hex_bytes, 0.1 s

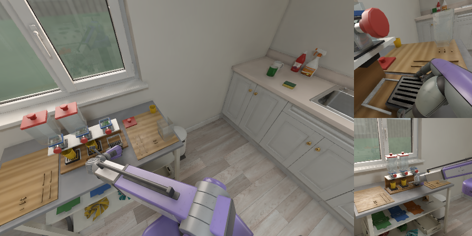R -415 819 542, -38 64 67, 87 1 49, 44, tips 15 3 123, 15 93 121, 7 32 70, -8 29 64, -17 31 57. Base. Camera 874, 0 71 71, 100 0 0

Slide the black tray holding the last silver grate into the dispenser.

85A7FE892800800800AF9800800800800800800800800800800800800800800800800800800
